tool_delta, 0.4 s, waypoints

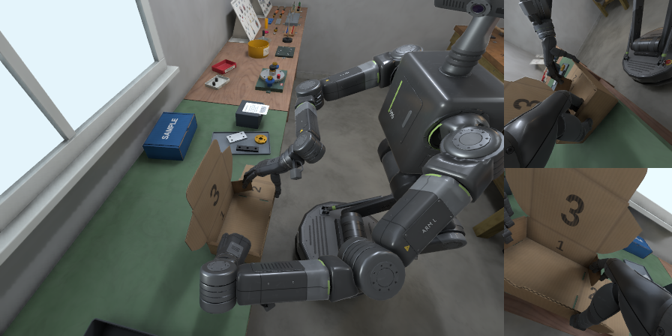R 35 629 463, -11 98 -16, -96 -7 29, 96, tips 18 -3 124, 22 111 121, 9 110 125, -15 100 121, -29 109 99. L -50 644 238, -21 97 14, -40 5 -92, 4, tips 16 -51 120, 23 -71 128, 4 -69 130, -10 -42 71, -21 -39 60. Base. Camera 1489, 0 74 67, 100 0 0

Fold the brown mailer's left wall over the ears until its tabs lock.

R498503503500500501487t501510501i500500500m489508497r501489501l501500500 L501502501497502501496t502483489i500510499m501511498r500501501l500500500 B500500500
